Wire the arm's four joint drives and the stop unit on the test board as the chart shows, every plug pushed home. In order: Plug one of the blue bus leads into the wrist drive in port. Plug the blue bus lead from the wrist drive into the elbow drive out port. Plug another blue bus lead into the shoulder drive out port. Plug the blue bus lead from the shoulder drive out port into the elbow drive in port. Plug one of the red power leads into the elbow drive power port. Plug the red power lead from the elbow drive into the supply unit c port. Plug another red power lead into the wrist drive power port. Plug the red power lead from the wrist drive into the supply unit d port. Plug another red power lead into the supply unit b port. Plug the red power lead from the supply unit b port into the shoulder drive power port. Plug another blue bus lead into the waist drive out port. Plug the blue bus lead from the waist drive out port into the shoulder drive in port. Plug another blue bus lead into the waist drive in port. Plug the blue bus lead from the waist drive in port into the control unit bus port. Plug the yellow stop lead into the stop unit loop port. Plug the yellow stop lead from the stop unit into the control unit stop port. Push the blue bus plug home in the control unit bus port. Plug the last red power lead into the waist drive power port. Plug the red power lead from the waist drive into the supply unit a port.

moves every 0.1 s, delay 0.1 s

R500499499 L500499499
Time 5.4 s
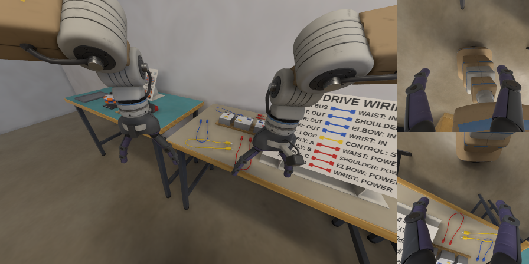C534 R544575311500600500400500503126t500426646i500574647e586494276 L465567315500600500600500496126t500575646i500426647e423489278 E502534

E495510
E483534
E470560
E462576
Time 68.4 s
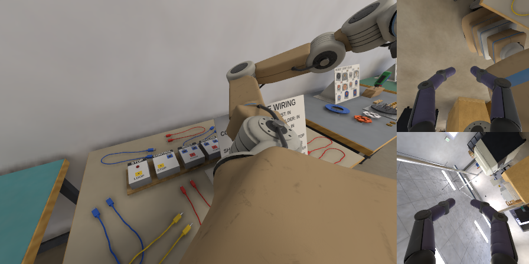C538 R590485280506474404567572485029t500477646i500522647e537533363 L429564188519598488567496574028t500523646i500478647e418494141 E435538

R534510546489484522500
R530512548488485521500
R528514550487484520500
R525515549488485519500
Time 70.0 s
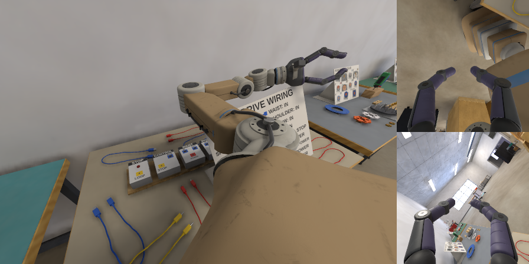C538 R610520363592471473510582444029t500477646i500522647e495545356 L429565188519597488567496574028t500523646i500478647e418495142 E435538

hold
hold
hold
R501498501500500500500
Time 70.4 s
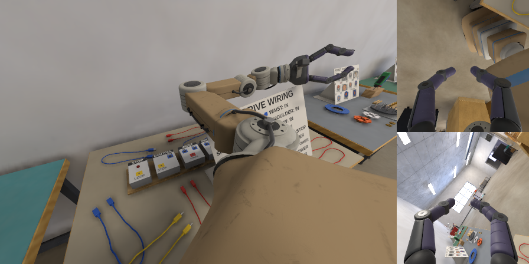C538 R611518360591470470510584447029t500477646i500522647e496545357 L429565188519598488567496574028t500523646i500478647e418495141 E435538

R501495501
R501493501
R500492501
hold
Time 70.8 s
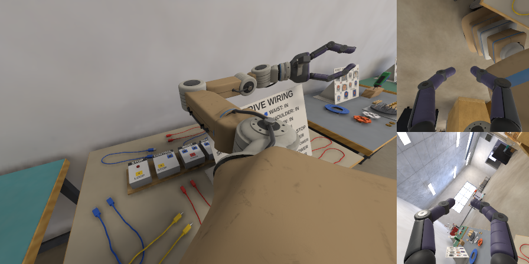C538 R611517360591470469509584447029t500477646i500522647e496544357 L429565188519598488567496574028t500523646i500478647e418495142 E435538

hold
hold
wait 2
Re499487500
Re500473501
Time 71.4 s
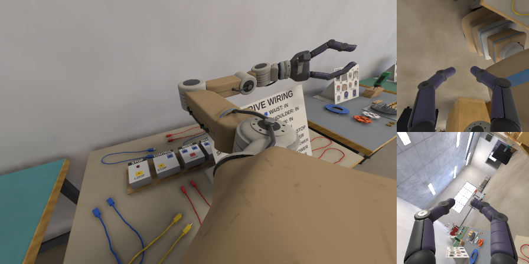C538 R611516360591470469510584447029t500477646i500522647e495543357 L429565188519598488567496574028t500523646i500478647e418495142 E435538

Re503468500
Re506470500
Re508471499
Re511471499
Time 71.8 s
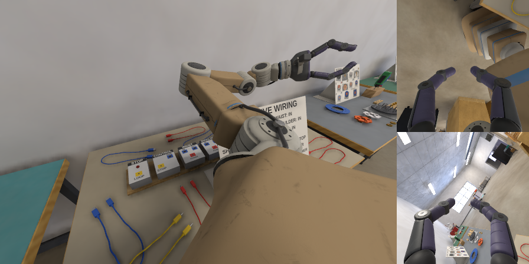C538 R611516360591471470509584447029t500477646i500522647e497531356 L429564188519597488567496574028t500523646i500478647e418494141 E435538

R501499498e511477499
hold
hold
hold
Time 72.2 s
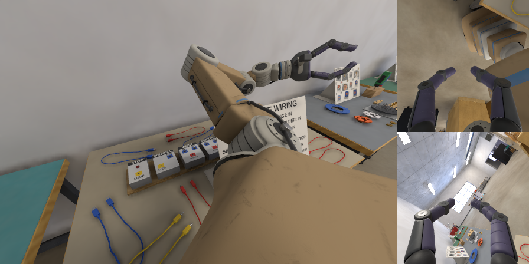C538 R611516360591471470509584447029t500477646i500522647e501521355 L429564188519597488567496574028t500523646i500478647e418494141 E435538

hold
B500500502
B500500512
B500500527
B499500542
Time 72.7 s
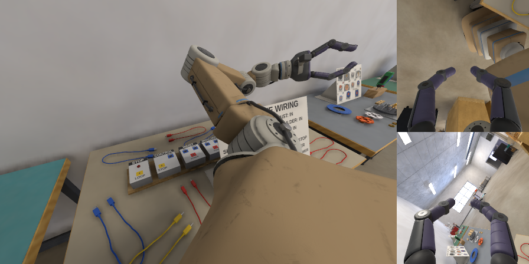C538 R611516360591470470510584446029t500477646i500522647e500521355 L429564187519598488567496574028t500523646i500478647e418494141 E435538

B499500555
B499500563
B499500567
B499500564
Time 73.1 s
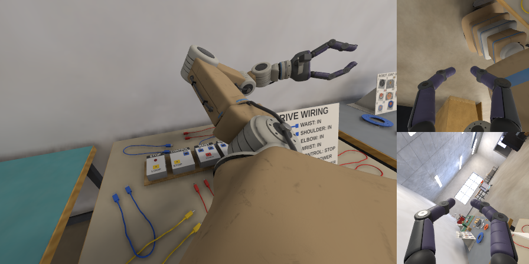C538 R611516360590470470510584446029t500477646i500522647e501521355 L429565187519598488567496574028t500523646i500478647e418494140 E435538

B499500557
B500500545
B500500531
hold
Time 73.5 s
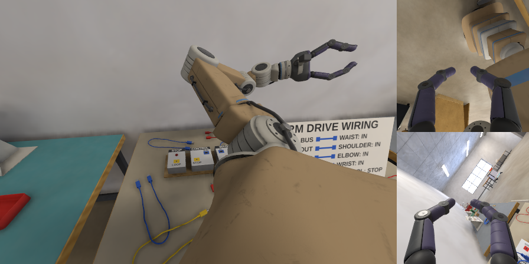C538 R611516360591470470510584446029t500477646i500522647e501521356 L429564188519598488567496574028t500523646i500478647e418494141 E435538

hold
hold
hold
hold
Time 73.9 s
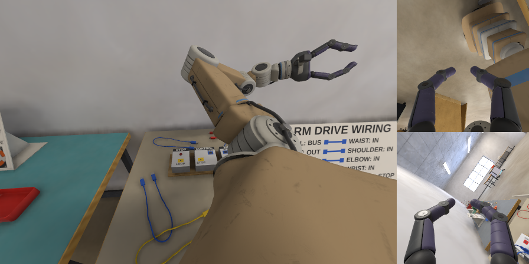C538 R611516360591470470510584446029t500477646i500522647e501521355 L429564188519598488567496574028t500523646i500478647e418494141 E435538

R490501495506496502500
R478504492513491504500
R466507491519487506500
R458512494522484507500
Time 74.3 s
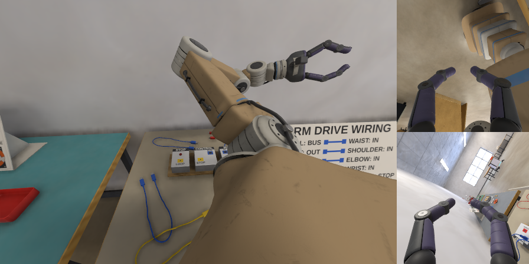C538 R604518359594477475511590459029t500477646i500522647e495516351 L429564187519597488567496574028t500523646i500478647e418494140 E435538

R455521502522484509500e467473456
R455529511520485511500e473480460
R460535520515487511500e480492472
R468538527509490510500e488502487
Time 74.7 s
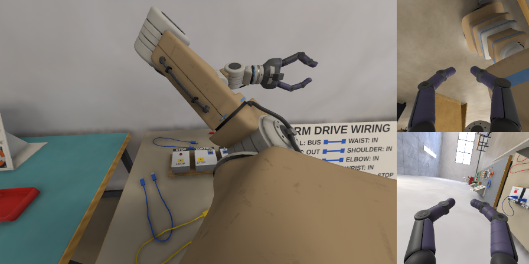C538 R585529362600495494504599490029t500477646i500522647e481505333 L429565188519598488567496574028t500523646i500478647e418494141 E435538

R475541532504491509500e493509499
R480543535501491508500e496514507
R485544534497492507500e499517513
R487545535495492507500e501521516
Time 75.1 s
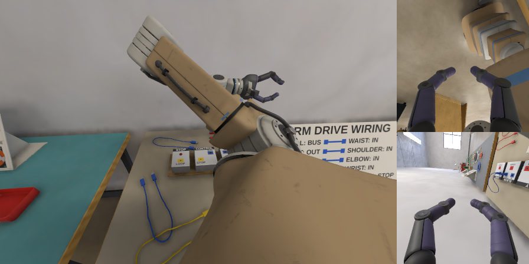C538 R575544374600506507494600495029t500477646i500522647e478509332 L429564188519598488567496574028t500523646i500478647e418494141 E435538

R490545536493491506500e503524518
R493545535490491505500e505526519
R497546534487491504500
R500547533485490504500
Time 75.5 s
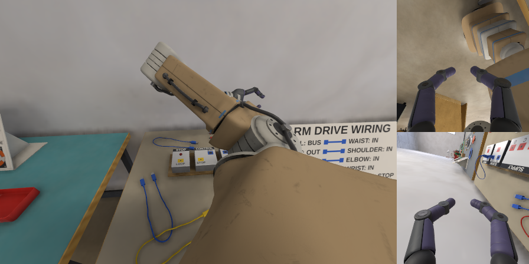C538 R570568392597516518487597480029t500477646i500522647e479519340 L429565188519598488567496574028t500523646i500478647e418494141 E435538

R503548531481489503500e506535514
R506548528477487502500e507536513
R511549522471485501500
R515546514467484500500
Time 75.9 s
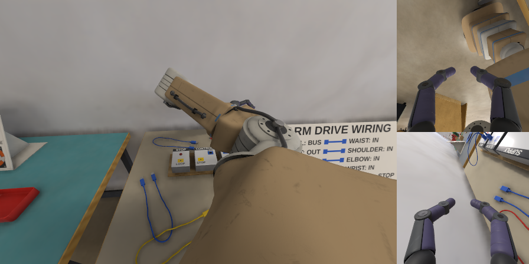C538 R571587405593525526489588454029t500477646i500522647e482535347 L429564187519598488567496574028t500523646i500478647e418494140 E435538

R520538504465482498500
R523531493464482497500
R525522483465483497500
R526516476466483497500
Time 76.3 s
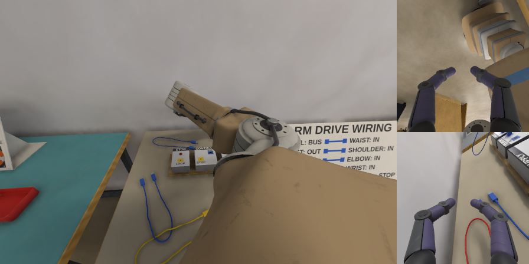C538 R579606407587538532510549413029t500477646i500522647e487545351 L429564187519598488567496574028t500523646i500478647e418494140 E435538

R526511473469484497500e507502504
R522509474474487498500
R518512480481491498500
R513514487488494499500
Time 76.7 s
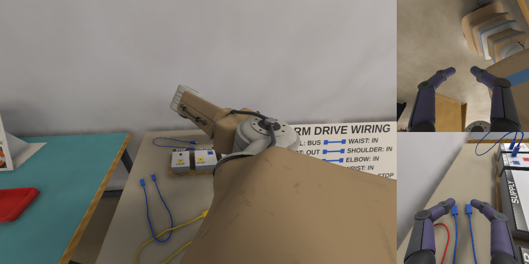C538 R589613396582548531532507405029t500477646i500522647e490548353 L429565188519597488567496574028t500523646i500478647e418494141 E435538

R507508493
R502502497
R500499499500500500500
R500498499
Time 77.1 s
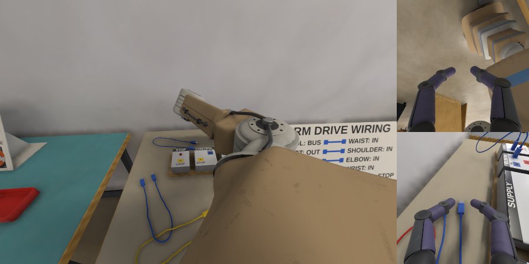C538 R592617394581550531535500406029t500477646i500522647e492551353 L429565188519597488567496574028t500523646i500478647e418494141 E435538

R501500499
R502510500500500501500
R503519501
R503519502500500501500
R502515502500500502500t500501500i500498500
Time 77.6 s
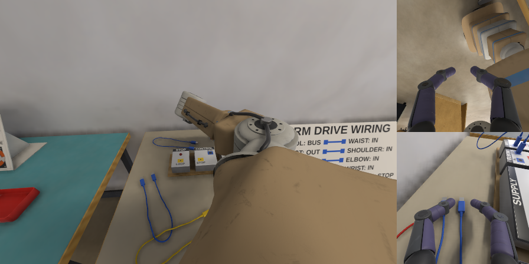C538 R592621395581550530535500406029t500477646i500522647e493555354 L429565188519598488567496574028t500523646i500478647e418494141 E435538

R502510500t500506498i500491497
R502506499t500505500i500495500
Rt500505500i500495500
R500500499t500503501i500498501
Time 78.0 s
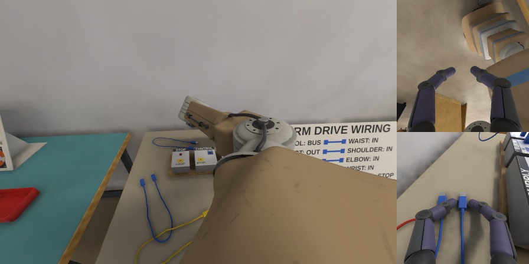C538 R593627395580552530535500406019t500481645i500517645e496558354 L429565188519598488567496574028t500523646i500478647e418494141 E435538

Rt500504500i500496500
Rt500505500i500496500
Rt500505500i500498500
Rt500512495i500482492
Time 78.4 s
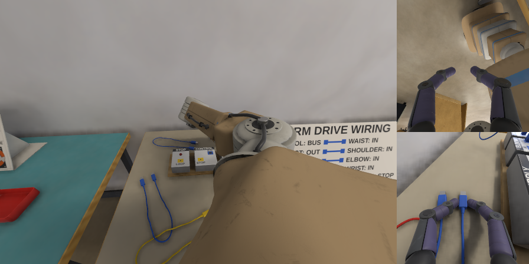C538 R593627396580552530535500406013t500486647i500515647e496558354 L429565188519598488567496574028t500523646i500478647e418494141 E435538

Rt500523487i500465479
Rt500532478i500453464
Rt500531480i500455466
Ri500454466
R500499499
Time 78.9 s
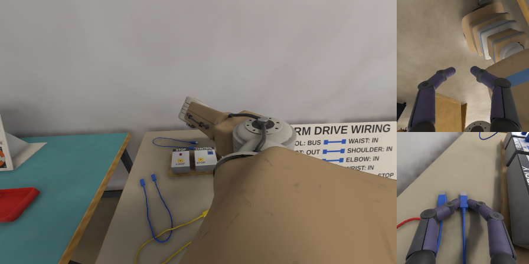C538 R593627396580552530535500406009t500489645i500514646e496558354 L429565188519598488567496574028t500523646i500478647e418494141 E435538

hold
hold
R498487498
R494474497499500501500
R488465494496499505500
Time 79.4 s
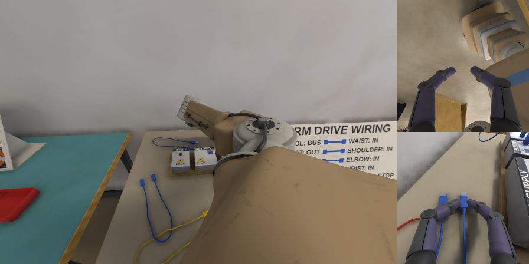C538 R592624395580552530535500406009t500489645i500514646e495557354 L429565187519597488567496574028t500523646i500478647e418494140 E435538

R484460491492498509500
R481463489488496513500
R480468487485494516500
R482473484482493518500
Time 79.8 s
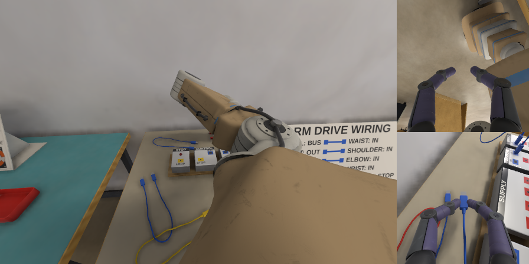C538 R584609392570567526540493409009t500489645i500514646e491537354 L429565187519597488567496574028t500523646i500478647e418494141 E435538

R483475483479491519500
R486479480476487521500
R489482479474484521500
R494486477473480521500
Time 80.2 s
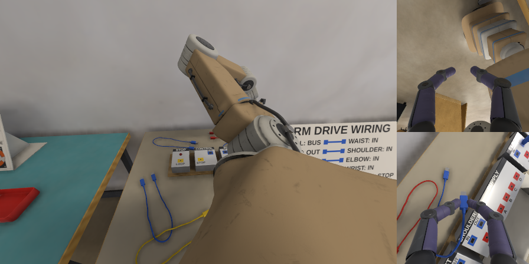C538 R577601384545589510558480421009t500489645i500514646e500515353 L429565188519597488567496574028t500523646i500478647e418494141 E435538

R497489477473477520500
R500491477472475519500
R501492478473474518500
R502493479475472518500
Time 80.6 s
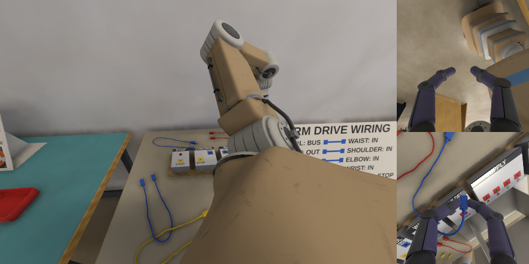C538 R574597374520597483586474456009t500489645i500514646e515509355 L429565188519597488567496574028t500523646i500478647e418494141 E435538

R502493480477471517500
R501494483480473514500
R500497486483478511500
R500506489488484508500
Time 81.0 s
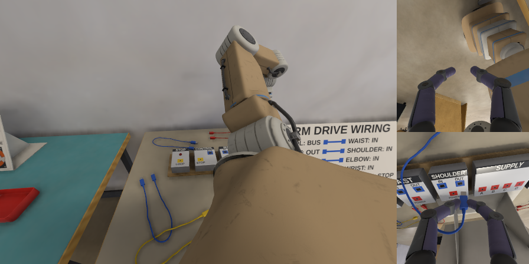C538 R574594366511590458599489501009t500489645i500514646e527511357 L429565188519598488567496574028t500523646i500478647e418495141 E435538

R501513493493490506500
R500509496496495503500
R500502498t500529482i500453465
hold
